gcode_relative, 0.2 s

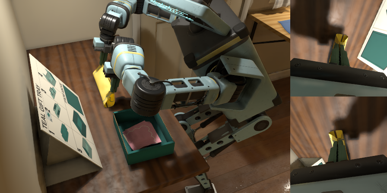R 564 -132 84, 24 6 -97, -94 -24 -24, 2. L 511 78 84, 24 7 -97, 94 23 25, 2. Base. Camera 473 998 823, -8 -76 -65, -100 9 2

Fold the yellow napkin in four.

T1 G91 G1 X-8.3 Y-1.6 Z-7.4 A1.1 B-3.1 C-0.1 S1.3
T2 G91 G1 X-9.2 Y-2.4 Z-7.2 A0.5 B-3.0 C0.0 S2.9
